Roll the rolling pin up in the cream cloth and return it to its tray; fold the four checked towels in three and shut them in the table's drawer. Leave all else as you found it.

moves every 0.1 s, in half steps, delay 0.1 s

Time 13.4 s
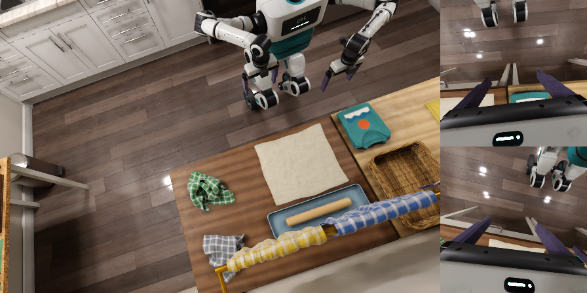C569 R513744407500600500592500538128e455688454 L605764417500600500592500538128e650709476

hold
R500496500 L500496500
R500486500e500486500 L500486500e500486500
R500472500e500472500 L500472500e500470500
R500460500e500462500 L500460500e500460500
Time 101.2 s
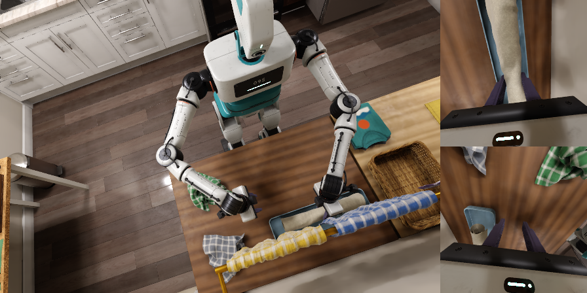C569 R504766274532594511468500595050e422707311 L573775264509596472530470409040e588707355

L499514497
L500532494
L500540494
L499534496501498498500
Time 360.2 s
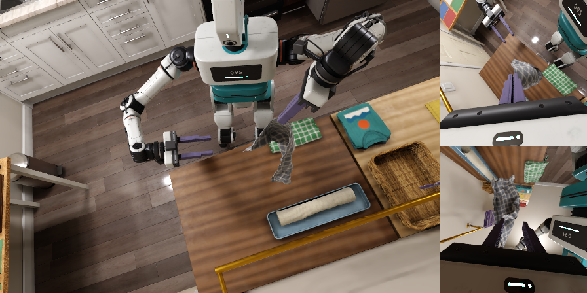C569 R463707322597521514485500599051e368719376 L522658320456588485530531590002e585644381

hold
hold
hold
hold
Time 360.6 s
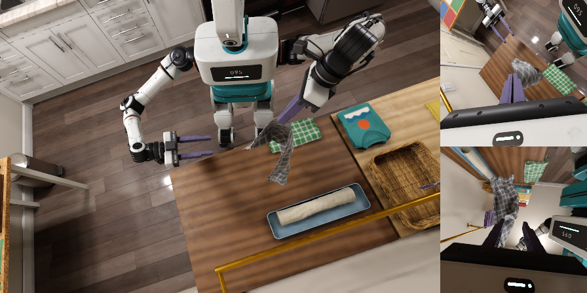C569 R463707322597521514485500599051e368719376 L522658320456588485530531590002e585644381

hold
hold
hold
hold
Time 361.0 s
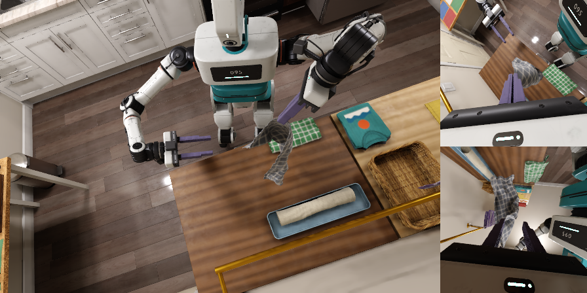C569 R463707322597521514485500599051e368719376 L522658320456588485530531590002e585644381

hold
hold
hold
hold
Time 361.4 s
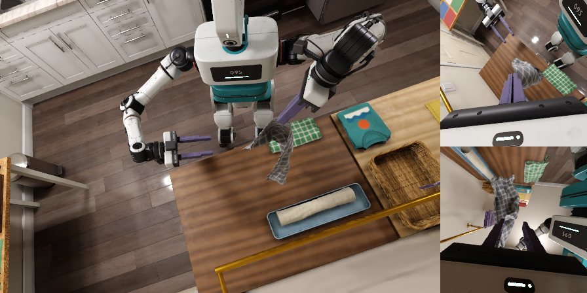C569 R463707322597521514485500599051e368719376 L522658320456588485530531590002e585644381

hold
hold
hold
hold
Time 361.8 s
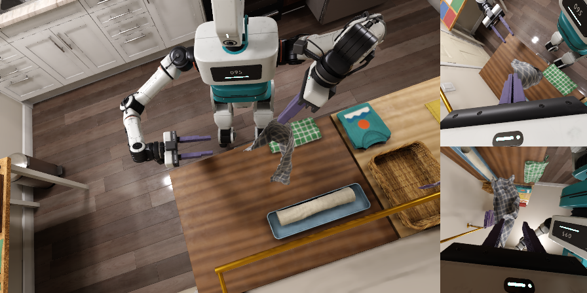C569 R463707322597521514485500599051e368719376 L522658320456588485530531590002e585644381

R519502494500494500503
R536502487501488498500
R544504483501486498500
R544504483501486498500e543496454
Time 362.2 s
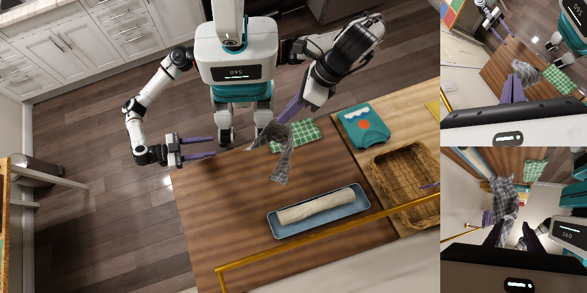C569 R468708320596520520480500598052e374720369 L522658320456588485530531590002e585644381

R543504485501486498500
R543502485501486498500
R542504483501488498500
R539504484501488498500
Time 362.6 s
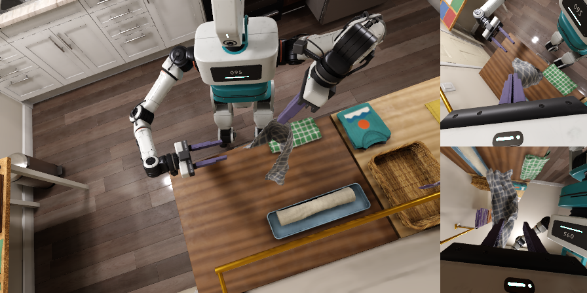C569 R477708316593518531469500595054e385719359 L522658320456588485530531590002e585644381

R524502491
hold
hold
R498500499
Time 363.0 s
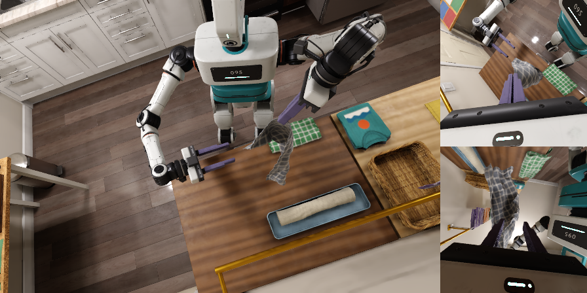C569 R481709315592518535465500594054e389719357 L522658321456588485530531590002e585644381

hold
hold
hold
hold
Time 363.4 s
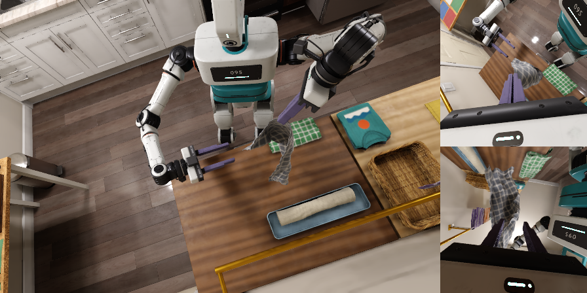C569 R481709315592518534465500594054e389719357 L522658320456588485530531590002e585645381

hold
hold
hold
hold
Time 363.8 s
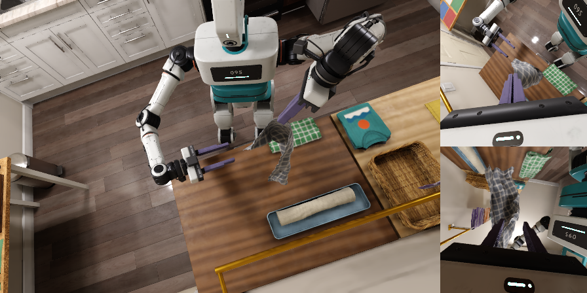C569 R481709315592518534465500594054e389719357 L522658320456588485530531590002e585645381

hold
hold
hold
hold
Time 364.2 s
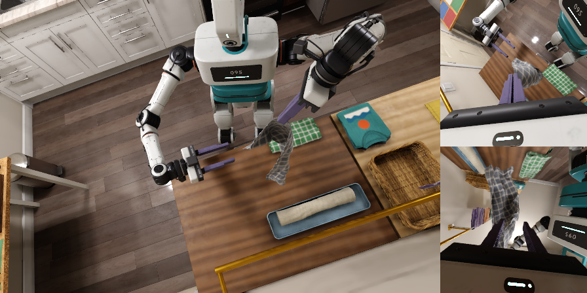C569 R481709315592518534465500594054e389719357 L522658320456588485530531590002e585645381

hold
hold
hold
hold
